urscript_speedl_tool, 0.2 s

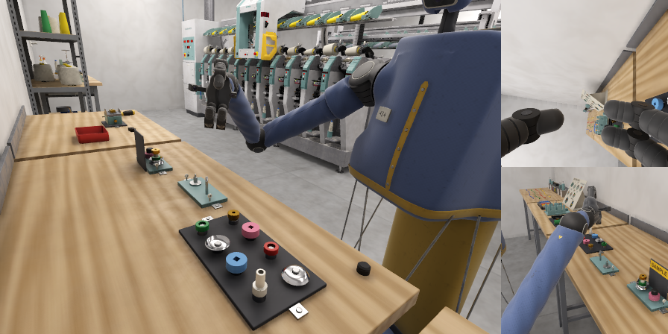R -74 84 654, 7 0 -100, -9 100 -1, 41, tips 0 -34 160, 15 30 160, -15 30 160. Camera 365, 2 36 93, 100 -5 0

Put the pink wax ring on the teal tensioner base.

speedl(in_tool([-0.121, -0.034, 0.253, -0.21, -0.58, 0.44]), a=5)
rq_move(193)
set_thumb([0.000, -0.018, 0.016])
set_index([0.000, -0.013, -0.005])
set_middle([0.000, -0.013, -0.005])
